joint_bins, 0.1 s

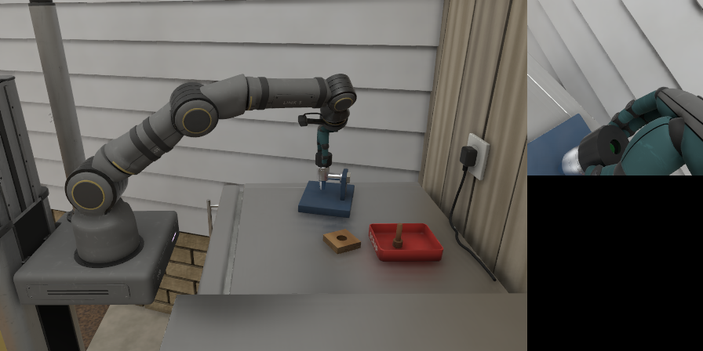R joints -1 47 22 49 20 76 -78, 561 209 126, 0 0 -100, 1 100 0, 35, tips 13 14 104, 18 62 106, 3 62 106. Torso joints 476. Base. Camera 423 -787 501, -2 92 -39, 100 1 -1

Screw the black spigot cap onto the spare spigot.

128 128 128 128 128 127 128 64 128 128 128 128 128 128 128 128 128 128 128 128 128
